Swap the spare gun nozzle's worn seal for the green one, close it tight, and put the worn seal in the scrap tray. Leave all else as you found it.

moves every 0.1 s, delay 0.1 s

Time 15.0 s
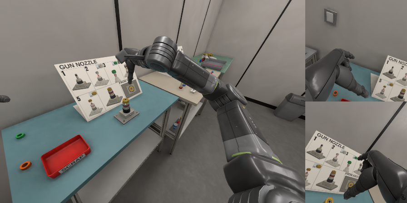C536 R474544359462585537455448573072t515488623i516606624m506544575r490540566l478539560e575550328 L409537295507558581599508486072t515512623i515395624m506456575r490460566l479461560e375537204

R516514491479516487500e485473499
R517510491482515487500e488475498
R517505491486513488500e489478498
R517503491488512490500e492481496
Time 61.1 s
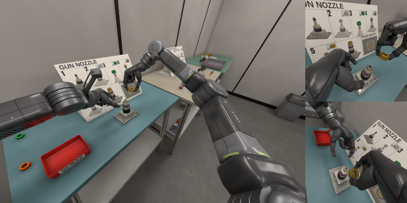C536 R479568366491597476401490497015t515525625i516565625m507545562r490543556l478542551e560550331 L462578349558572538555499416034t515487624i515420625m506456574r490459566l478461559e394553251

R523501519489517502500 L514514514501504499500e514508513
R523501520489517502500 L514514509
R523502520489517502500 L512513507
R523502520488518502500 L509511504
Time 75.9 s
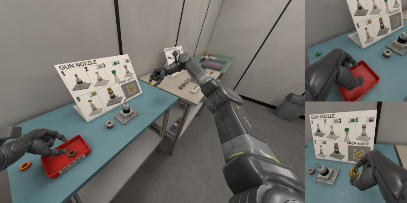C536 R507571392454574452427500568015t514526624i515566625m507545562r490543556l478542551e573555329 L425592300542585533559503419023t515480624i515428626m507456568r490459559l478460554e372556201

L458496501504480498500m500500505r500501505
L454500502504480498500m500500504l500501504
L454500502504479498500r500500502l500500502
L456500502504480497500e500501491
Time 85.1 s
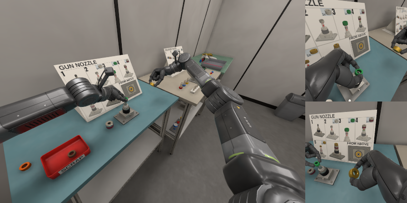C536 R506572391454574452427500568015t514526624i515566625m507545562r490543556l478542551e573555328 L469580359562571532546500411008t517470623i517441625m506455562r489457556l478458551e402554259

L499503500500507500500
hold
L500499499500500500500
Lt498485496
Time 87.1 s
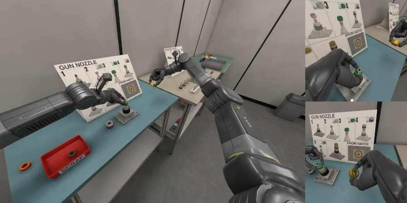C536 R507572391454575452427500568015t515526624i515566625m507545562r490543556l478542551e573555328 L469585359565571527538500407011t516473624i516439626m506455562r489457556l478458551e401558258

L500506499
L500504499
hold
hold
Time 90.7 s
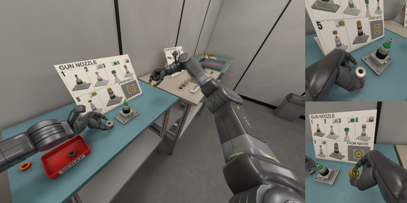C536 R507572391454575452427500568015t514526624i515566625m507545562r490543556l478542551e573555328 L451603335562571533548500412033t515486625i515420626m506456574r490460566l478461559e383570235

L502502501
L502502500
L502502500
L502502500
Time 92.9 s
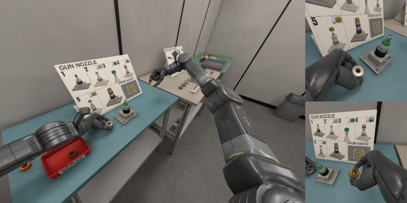C536 R507572391454574452427500568015t514526624i515566625m507545562r490543556l478542551e573555328 L452606337562571533548500412018t515477624i515433625m507456571r490460563l479461557e385573237

L500475499m500500497r500500497l500500498e498484502
L500463500m500500497r500499497l500500498e498477503
L503454504e502473509
L510450511m500500497r500499497l500499498e508472516
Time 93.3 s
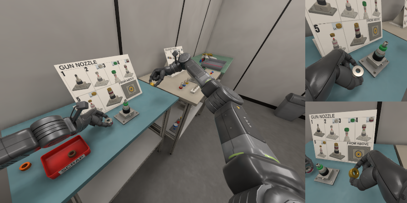C536 R507572391454574452427500568015t514526624i515566625m507545562r490543556l478542551e573555328 L453598337562571533548500412018t515477624i515433625m507456568r490460560l479460554e384567237

L517452520e516473525
L523456527m500500497r500499498l500499498e523474531
L524463530e526479532
L524471528e527484530
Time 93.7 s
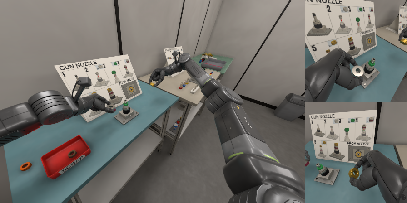C536 R507572392454574452427500568015t514526624i515566625m507545562r490543556l478542551e573555329 L458580344562571533548500412018t515477624i515433625m507456564r490459557l478459552e389557246

L521482526m500499499r500499499l500499499e526490526
L520492524e525495523
L515502519e520501518
L510509511e512506510
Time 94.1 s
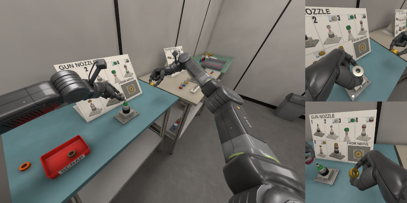C536 R506572391454575452427500568015t514526624i515566625m507545562r490543556l478542551e573555328 L467573355562572533548499412019t515477624i515433625m507455563r490458556l478458551e399552256

L504509504
hold
hold
L500499498
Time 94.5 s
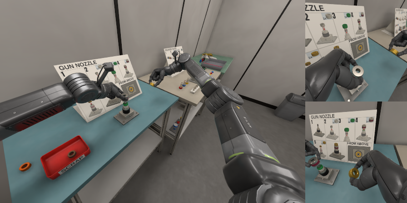C536 R506572391454575452427500568015t514526624i515566625m507545562r490543556l478542551e573555328 L470576358562571533548500412019t515477624i515433625m507455563r490457556l478458551e402554259

hold
hold
L500501499
L500503500
L500505500
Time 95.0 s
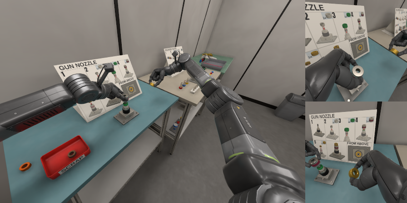C536 R506572391454574452427500568015t514526624i515566625m507545562r490543556l478542551e573555328 L470577358562571533548500412019t515477624i515433625m507455563r490457556l478458551e402554259

L500504500t503485496
L500504499
L500504498
L499505498
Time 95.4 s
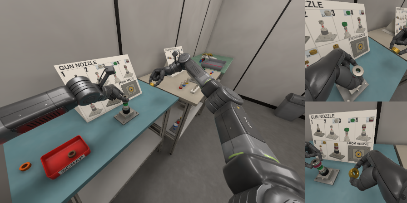C536 R506572391454574452427500568015t514526624i515566625m507545562r490543556l478542551e573555328 L470579359562571533548500412018t516477624i515432625m507455563r490457556l478458551e403555259

L499505498
L499505499
L500505499
L500504498t500486497
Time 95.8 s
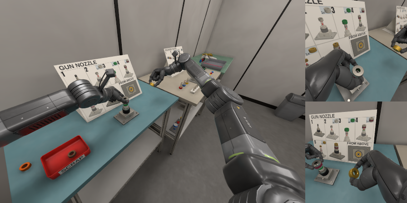C536 R506572391454575452427500568015t514526624i515566625m507545562r490543556l478542551e573555328 L470581359562571533548500412018t516477624i515432625m507455563r490457556l478458551e402557259

L500502498
L499500498
L499500499
L500500498
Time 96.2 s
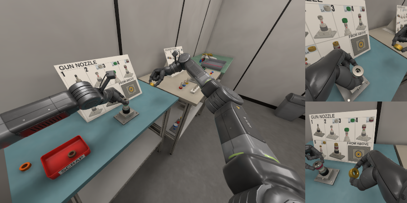C536 R506572391454574452427500568015t514526624i515566625m507545562r490543556l478542551e573555328 L470583359562571533548500412018t515477624i515433625m507455563r490457556l478458551e402558259

L500501498
hold
L499501499
L499502499
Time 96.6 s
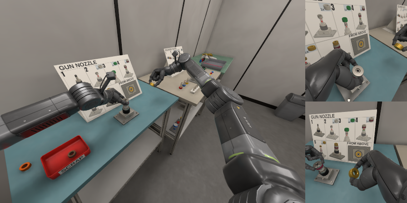C536 R506572391454574452427500568015t514526624i515566625m507545562r490543556l478542551e573555328 L470583359562571533548500412018t515477624i515433625m507455563r490457556l478458551e402559259

L500504499
L500504498
L500504498
L499504498
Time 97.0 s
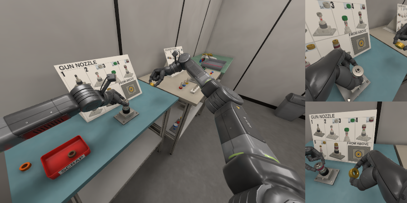C536 R506572391454574452427500568015t514526624i515566625m507545562r490543556l478542551e573555328 L470585359562571533548500412018t515477624i515433625m507455563r490457556l478458551e402560259

L500504499
L500504499e500501500
L500503498e500500500
L499501498
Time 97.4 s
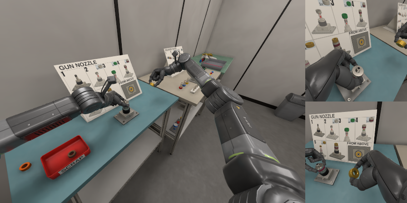C536 R506572391454575452427500568015t514526624i515566625m507545562r490543556l478542551e573555328 L470588359562571533548500412018t515477624i515433625m507455563r490457556l478458551e402561259

hold
hold
R497499496502497500500 Lt501488498i501512497
R494499493503494500500 Lt500495499i500505499
R489498489505490500500 Lt500501500i500499500
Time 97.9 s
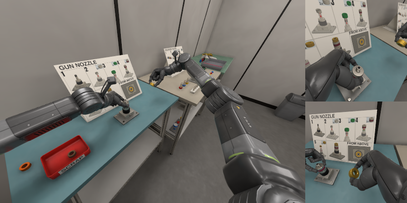C536 R506572391455575452426499568015t514526624i515566625m507545562r490543556l478542551e573555328 L470588359562571533548500412019t515477624i515433625m507455563r490457556l478458551e402561259

R486497487507487500500 L499499498
R484497485509485500500 L495494496t500501500
R483497484510484500500 L490488493t500501500i500499500
R483497483510483500500 L484480488501499500500t500503500i500497500
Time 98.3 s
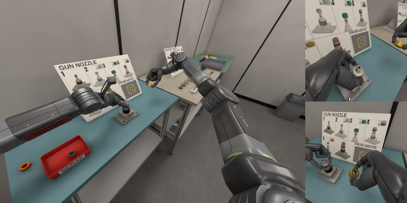C536 R502572387462579452417494555015t514526624i515566625m507545562r490543556l478542551e569555329 L469588358562571533548500412022t515479624i515430626m507455563r490457556l478458551e402560258

R483497482510482500500 L480477481500497500500t500509500i500489500m500501505r500502503l500501501
R483497483510482500500 L479478472500493500500i500489500m500502507r500502506l501503503e480487481
R483497483510483500500 L480480464499488500500t500506500m500501509r500502506l501502506
R483497484510483500500 L482484457499485501500r500500503l501501504
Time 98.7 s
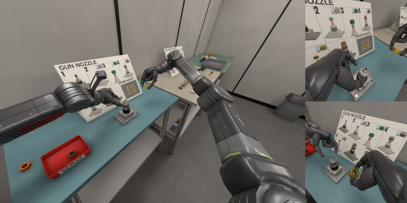C536 R496571381473585455406488533015t514526624i515566625m507545562r490543556l478542551e565554330 L463580352560571536552500414032t515486624i515422626m507456567r490459559l478459552e396557253

R484497484510483500500 L485487454499483501500m500499504r500500502l500500502
R484498484510483500500 L486490453499482502500m500500503r500500502l500500502
R484498483509483500500 L486490455498482502500e489487485
R484498483509483499500 L487490459498484501500r500500502e493485488
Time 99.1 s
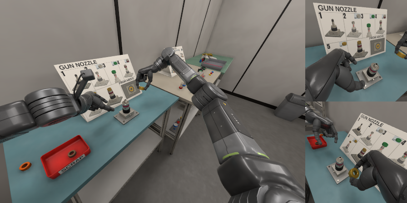C536 R490571376483591462402485509015t514526624i515566625m507545562r490543556l478542551e559553331 L456575336550572548569500428036t515488624i515419626m507456573r490460563l478460556e389553245

R484497483510483499500 L489492463498486501500r500500502l500500502
R484497483510483500500e484492501 L492494472499490501500r500500502
R484497483510482500500 L495495481499493501500
R484498483510482500500t503515496 L497497490
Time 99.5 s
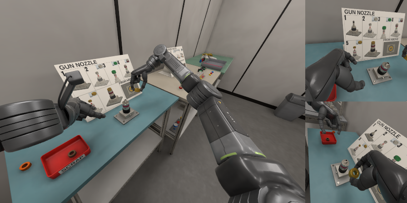C536 R484571371491595471402486484015t514526624i515566625m507545562r490543556l478542551e553551332 L451572323539574555581500442036t515488624i515419626m507457574r490460565l478460559e386548241

R483499483510483500500 L499499495
R484498483509483500500
R484499482510483500500 L500499499500500500500
R485501483510483500500
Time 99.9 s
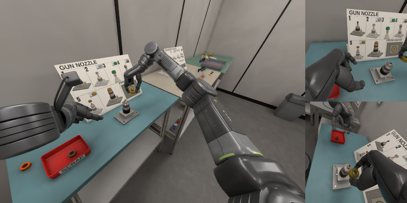C536 R478571365497598482409490460015t515526624i515566625m507545562r490543556l478542551e548550331 L450572320537574556583500445036t515488624i515419626m507457574r490460566l478460559e386547240

R486504484510483500500
R488506486508484500500
R491508489507487500500
R494510493505491500500
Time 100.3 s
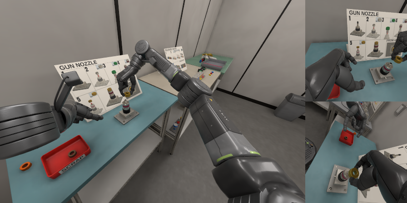C536 R473573360500600495420497440015t515526624i515566625m507545562r490543556l478542551e544550331 L450572320537574556583500445036t515488624i515419626m507457574r490460566l478460559e386547240

R497510495503495500500
R499507497
R500503498501499500500
Re500497500
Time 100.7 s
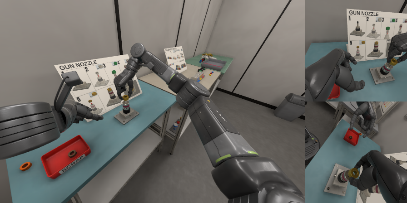C536 R471577359500600500426500433015t515526624i515566625m507545562r490543556l478542551e543551331 L450572320537574556583500445036t515488624i515419626m507457574r490460566l478460559e386547240

Rt500515496
hold
hold
R500499499
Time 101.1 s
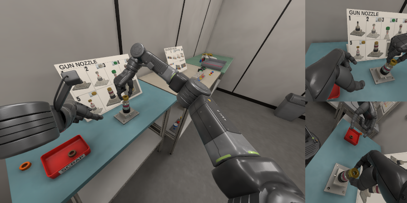C536 R471577358500600500426500433015t514526624i515566625m507545562r490543556l478542551e543550331 L450571320537574556583500445036t515488624i515419626m507457574r490460566l478460559e386547240

R499501499
R498502499
R499502498
R500501498
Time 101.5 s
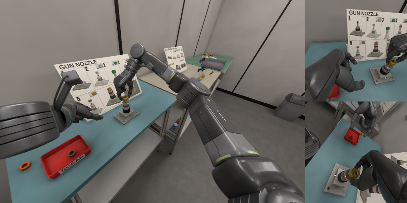C536 R471578359500600500426500433015t514526624i515566625m507545562r490543556l478542551e543551331 L450571320537574556583500445036t515488624i515419626m507457574r490460566l478460559e386547240

R501501498
R500501499
R500501499
R500501499
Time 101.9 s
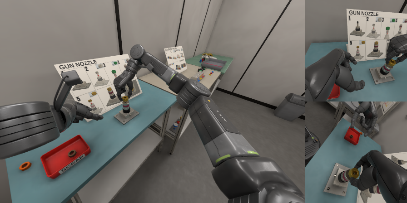C536 R471578358500600500426500433015t514526624i515566625m507545562r490543556l478542551e543551331 L450571320537574556583500445036t515488624i515419626m507457574r490460566l478460559e386547240

R500503499
R500505499
R500504499
R500502499
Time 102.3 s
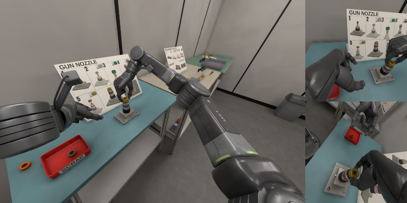C536 R471580358500600500426500433015t514526624i515566625m507545562r490543556l478542551e543552331 L450571320537574556583500445036t515488624i515419626m507457574r490460566l478460559e386547240

hold
hold
R500500499500520500500
R500500499500540500500
